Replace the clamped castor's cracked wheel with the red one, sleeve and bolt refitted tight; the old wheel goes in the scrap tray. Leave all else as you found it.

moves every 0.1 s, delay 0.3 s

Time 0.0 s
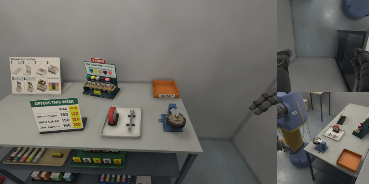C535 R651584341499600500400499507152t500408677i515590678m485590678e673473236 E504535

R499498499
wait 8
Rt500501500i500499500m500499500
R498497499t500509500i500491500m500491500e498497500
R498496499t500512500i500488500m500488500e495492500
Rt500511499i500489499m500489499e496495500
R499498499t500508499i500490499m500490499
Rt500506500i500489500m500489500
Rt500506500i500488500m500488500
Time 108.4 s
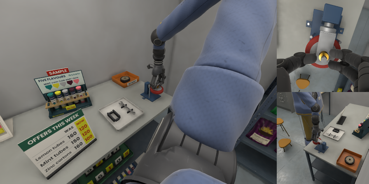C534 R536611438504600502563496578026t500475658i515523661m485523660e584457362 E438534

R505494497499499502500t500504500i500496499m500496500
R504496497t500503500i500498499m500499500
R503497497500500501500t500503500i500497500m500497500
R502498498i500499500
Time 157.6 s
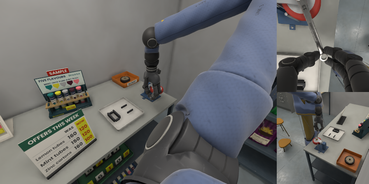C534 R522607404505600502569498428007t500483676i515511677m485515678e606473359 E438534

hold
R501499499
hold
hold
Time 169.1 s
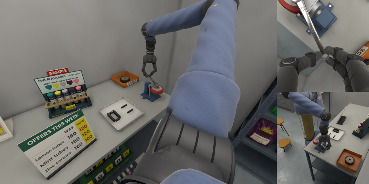C534 R523607479498600495401498514007t500487674i515514679m485518679e582492391 E438534

R494489484500476500500
R490494478499467500500
R489496475499463500500e495490496
R489497475500462501500e496490495
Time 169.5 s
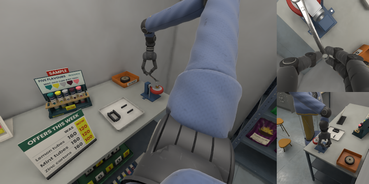C534 R522600476498600495400498501007t500487674i515514679m485518679e579483387 E438534

R489497475500462501500e492486493
R489496475499462500500
R489497475499461500500
R489497475500461500500
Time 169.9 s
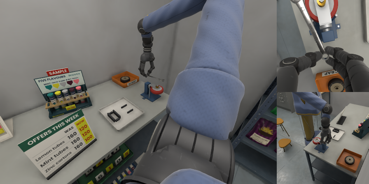C534 R518600467501600495414498448007t500487674i515514679m485518679e577476383 E438534

R490497475500462500500
R490497474499462500500
R490497475499462501500
R490497475499462501500
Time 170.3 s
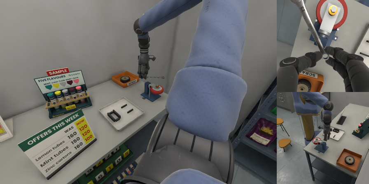C534 R513599456504600497457499410007t500487674i515514679m485518679e573467378 E438534

R490497475500462501500e496490492
R489497475500461500500e509503499
R489497474500461500500e511505500
R490498475499462500500e510505500
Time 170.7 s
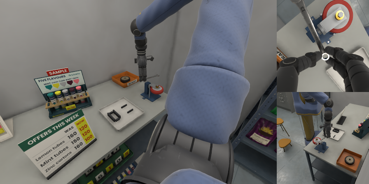C534 R508599446505600498514498401007t500487674i515514679m485518679e569459372 E438534

R490496475499462500500e511506500
R489497475499462500500e508503499
R489497475500461500500e512508502
R490497475500461500500e511507501
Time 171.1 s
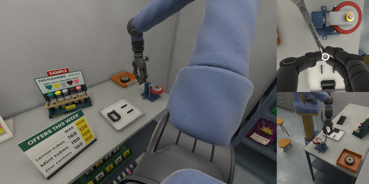C534 R503598436505600501566498425007t500487674i515514679m485518679e573458370 E438534

R491498475499462500500
R490499475499464500500e503500498
R489501476500467500500e512513506
R491506477500473500500e511516509
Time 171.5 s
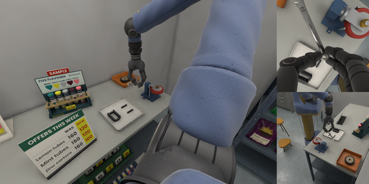C534 R499598425503600504597498474007t500487674i515514679m485518679e578460369 E438534

R491510479499479500500
R492515480499485500500
R492519480500491500500t500519490
R492523481500496501500
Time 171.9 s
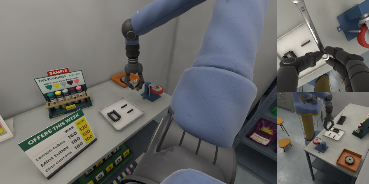C534 R494600416502600505598497519007t500487674i515514679m485518679e581462369 E438534

R492525481
R494521484
R496516488
R498508492
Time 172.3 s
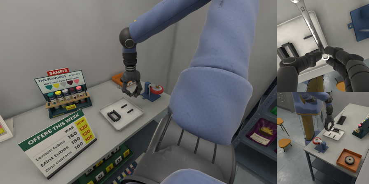C534 R491610408501600504595497531006t500487674i515514679m485518679e579465374 E438534

hold
hold
hold
R501505494501501500500
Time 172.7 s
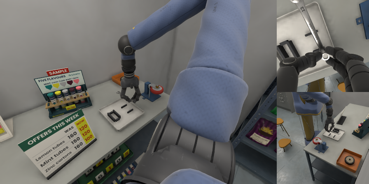C534 R489616404501600504595498531006t500487673i515514679m485518679e577470379 E438534

R503512488501502501500
R505519482501503501500
R506523478502503501500
R505523479502503501500
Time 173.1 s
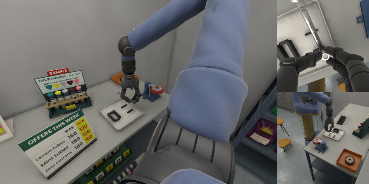C534 R489618403501600505595497530006t500487673i515514679m485518679e577470379 E438534

R503521482501503501500e500513511
R502517488
R502512494
R501508497
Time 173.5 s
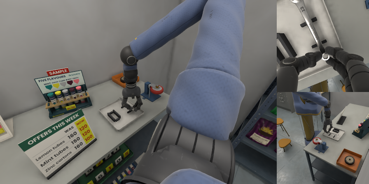C534 R491628395500600507597498525006t500487673i515514679m485518679e578476383 E438534

R501505499t500514493i500488495m500487495
R500501499t500505498i500496499m500495499
Rt500499500i500501500m500501500
Rt500498500i500502500m500502500
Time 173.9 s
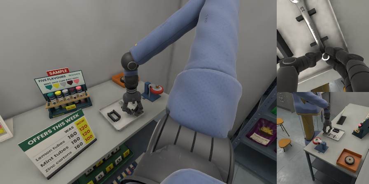C534 R492634392500600506597499524007t500487673i515514679m485518679e577480387 E438534

Rt500497500i500503500m500503500
Rt500497500i500504500m500504500
Rt500489501i500512498m500508499
Rt500489502i500509499m500508499
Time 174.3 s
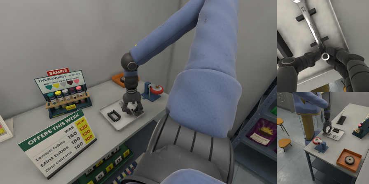C534 R491634393500600507597498524011t500485674i515516679m485520679e576480387 E438534

Rt500493502i500506499m500505499
Ri500501500m500500499
Rm500498500
hold
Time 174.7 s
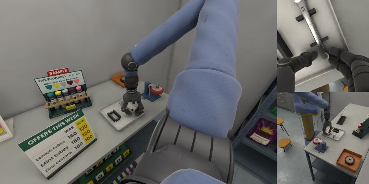C534 R492634393500600507597499524030t500474675i515526678m485527678e577480387 E438534

Rt500499500
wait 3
R500497499
R500496499
R500495498m500501500
R501492498
R501487499
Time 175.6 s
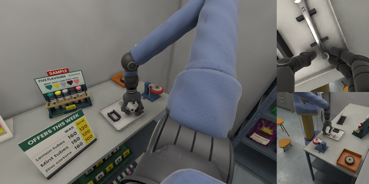C534 R491634393500600507597499524031t500473676i515526678m485526678e577480387 E438534

R500479499
R499471499t500495500i500505500m500504500
R500464498t500487500i500513500m500512500
R500459498t500484500i500516500m500515500e511476474
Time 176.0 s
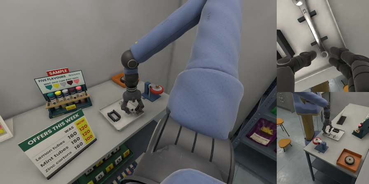C534 R492630393500600507597499524032t500473676i515526678m485527678e577478385 E438534

R500457499e510476473
R500458500i500506500e510479474
R500467499e508485480
R500477499e506491487
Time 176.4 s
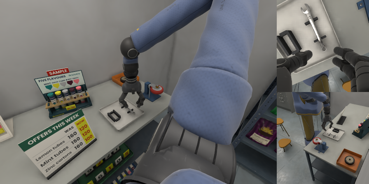C534 R492614392500600507597499524057t500459676i515539678m485539678e581468375 E438534

R500488499e503496494
hold
R500499499500501500500
hold
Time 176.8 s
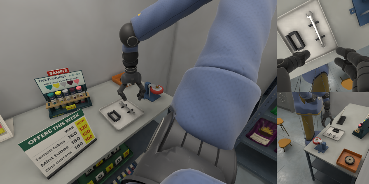C534 R491602393500600507597499525064t500456676i515542678m485542678e584460366 E438534

hold
hold
hold
hold
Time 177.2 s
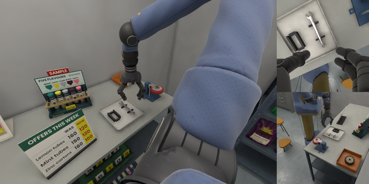C534 R491602393500600507597499524064t500456676i515542678m485542678e584460365 E438534

hold
hold
hold
hold
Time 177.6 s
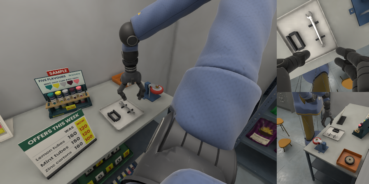C534 R491602393500600507597499524064t500456676i515542678m485542678e584460365 E438534

hold
hold
hold
hold
